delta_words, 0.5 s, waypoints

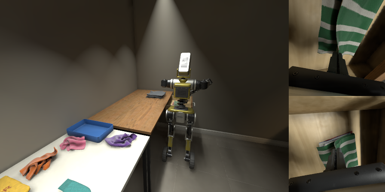R 522 674 1688, -47 87 14, -84 -49 25, 3. L 588 674 1921, -33 88 33, -87 -42 25, 3. Base. Camera 1430, -1 29 96, 100 3 0

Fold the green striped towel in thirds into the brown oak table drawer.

R right 16 down 17 near 6 tipaway 1 tipleft 2 open 3 L right 17 down 15 near 6 tipaway 1 cw 1 open 3 B500500500
